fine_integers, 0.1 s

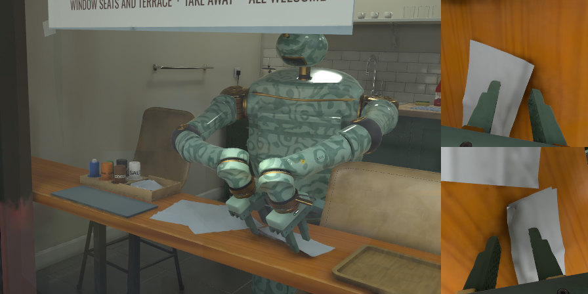R 508 -11 33, -45 23 -86, -77 38 50, 34. L 574 116 33, -44 22 -87, 78 -40 -49, 34. Base. Camera 1668 348 474, -91 -38 -19, -39 92 4
50767,-1112,3307,14731,-23769,-6475,3395,57377,11559,3319,-22887,-14016,3748,3393,0,0,0

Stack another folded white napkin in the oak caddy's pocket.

51472,-1476,5190,15036,-24258,-5635,3896,58091,11214,5195,-23449,-14370,3285,3894,-1,-2,0
